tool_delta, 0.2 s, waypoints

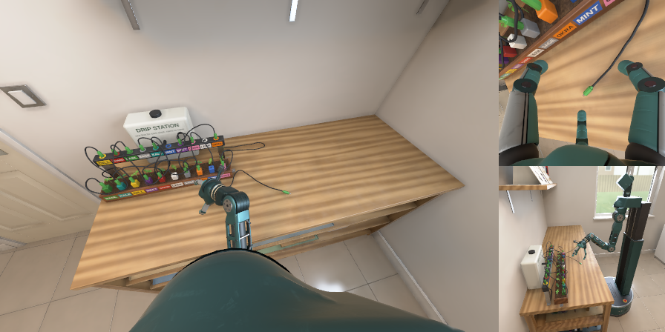R -178 622 355, -40 85 35, 64 53 -55, 123, tips 0 -69 158, 61 35 154, -61 35 154. Base. Camera 709, 0 77 64, 100 0 0

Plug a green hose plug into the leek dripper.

R500500500500500500524t500485494i510506499m490506499 B500500500
